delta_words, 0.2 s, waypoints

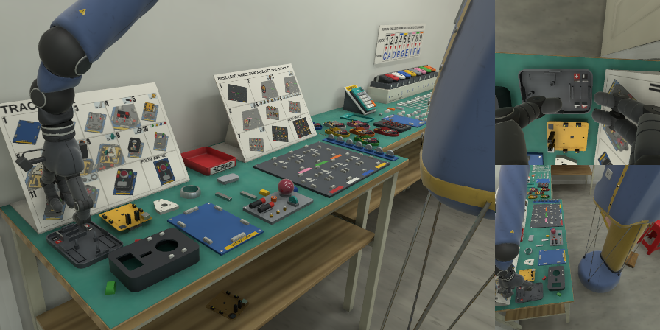R -368 437 759, -1 100 1, -71 -2 71, 48, tips 0 -36 159, 15 35 160, -15 35 160. Camera 483, 1 38 92, 100 -3 0

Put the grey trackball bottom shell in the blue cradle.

R left 5 down 9 away 3 ccw 4 tipleft 1 close 1t500499499i500500500m500500500
